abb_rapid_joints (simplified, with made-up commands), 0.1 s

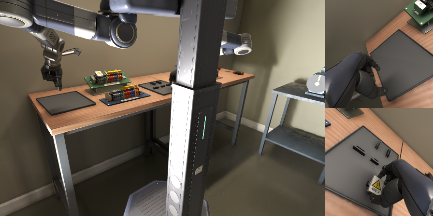R joints 104 77 -120 114 48 -32 27, 375 -363 851, 2 2 -100, 100 5 3, 27, tips 15 17 124, 15 75 126, 6 43 74, -10 40 66, -21 39 59. L joints 85 101 -111 112 66 -35 42, 445 356 949, 1 0 -100, -100 0 -1, 28, tips 15 -17 125, 15 -77 125, 6 -43 74, -10 -40 66, -21 -39 59. Torso joints 590. Base. Camera -579 570 1235, 70 -60 -39, -65 -76 3
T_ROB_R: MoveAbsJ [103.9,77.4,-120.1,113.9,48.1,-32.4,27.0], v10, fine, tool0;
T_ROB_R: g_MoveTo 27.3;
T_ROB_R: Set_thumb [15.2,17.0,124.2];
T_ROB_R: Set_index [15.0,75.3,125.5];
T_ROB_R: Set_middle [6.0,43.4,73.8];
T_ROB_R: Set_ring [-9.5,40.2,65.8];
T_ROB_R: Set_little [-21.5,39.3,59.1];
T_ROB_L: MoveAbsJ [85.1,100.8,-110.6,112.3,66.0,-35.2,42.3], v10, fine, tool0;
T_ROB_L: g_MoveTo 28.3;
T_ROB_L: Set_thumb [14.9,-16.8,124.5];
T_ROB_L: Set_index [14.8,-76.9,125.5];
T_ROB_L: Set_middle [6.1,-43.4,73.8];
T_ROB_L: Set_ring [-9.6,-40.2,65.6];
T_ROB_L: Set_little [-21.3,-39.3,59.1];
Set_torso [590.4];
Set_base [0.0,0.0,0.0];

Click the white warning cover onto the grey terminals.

T_ROB_R: MoveAbsJ [104.0,78.3,-119.5,114.5,48.9,-32.7,27.1], v40, fine, tool0;
T_ROB_R: g_MoveTo 11.3;
T_ROB_R: Set_thumb [16.1,31.0,122.2];
T_ROB_R: Set_index [17.0,61.3,122.5];
T_ROB_R: Set_middle [6.0,43.4,71.1];
T_ROB_R: Set_ring [-9.5,40.2,62.9];
T_ROB_R: Set_little [-20.4,39.2,56.3];
T_ROB_L: g_MoveTo 28.4;
T_ROB_L: Set_thumb [14.7,-16.2,124.0];
T_ROB_L: Set_index [14.7,-76.6,125.5];
T_ROB_L: Set_middle [5.8,-43.5,74.0];
T_ROB_L: Set_ring [-9.6,-40.2,65.7];
T_ROB_L: Set_little [-21.3,-39.7,59.2];
Set_base [0.0,0.1,0.0];
